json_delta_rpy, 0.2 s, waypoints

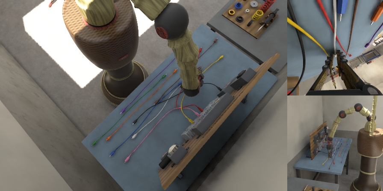R 482 379 24, -33 68 -66, -93 -11 35, 12. Base. Camera 679 -135 1046, -25 12 -96, 55 83 -4

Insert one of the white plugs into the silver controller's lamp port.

{"arm": {"position": {"x": -0.4, "y": -1.4, "z": 5.3}, "rotation": {"roll": 0.0, "pitch": -0.2, "yaw": -0.5}, "grip": 0.00}}
